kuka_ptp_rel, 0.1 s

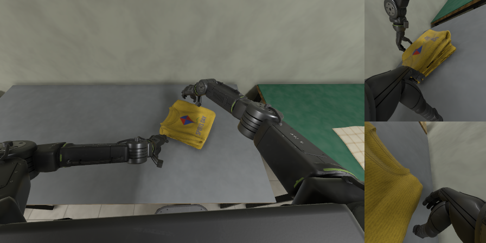R joints 62 10 -75 36 80 -32 -46, 699 -77 85, 27 -13 -96, 55 84 4, 48, tips 12 9 104, 18 69 106, 3 69 105, -10 69 102, -23 72 92. L joints 54 45 -99 121 13 -58 70, 399 78 74, 0 0 -100, -88 47 0, 81, tips 13 10 103, 18 -88 104, 3 -90 105, -11 -90 102, -24 -88 86. Torso joints 825. Base. Head -3 55. Camera 127 -3 684, 57 -3 -82, -5 -100 0

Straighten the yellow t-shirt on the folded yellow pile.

R: PTP_REL {A1 0.45, A2 0.95, A3 -0.37, A4 1.89, A5 -0.89, A6 -0.56, A7 1.83}
L: PTP_REL {A1 0.66, A2 0.80, A3 0.23, A4 1.40, A5 0.90, A6 -0.44, A7 -0.58}
L: GRIP(80.2)
